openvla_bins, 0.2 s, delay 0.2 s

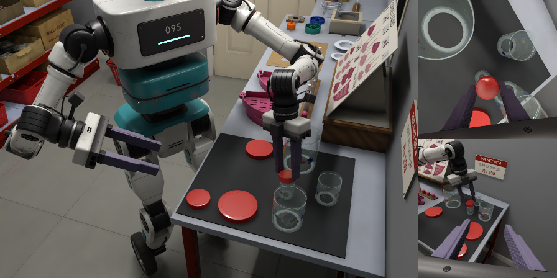R -125 42 849, 91 29 28, 5 62 -78, 71. L 220 90 1041, 12 90 41, 60 27 -75, 47. Base. Camera 814, -4 -78 -62

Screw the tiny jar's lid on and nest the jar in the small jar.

128 128 128 128 128 128 141 129 131 128 149 123 132 75 128 128 128
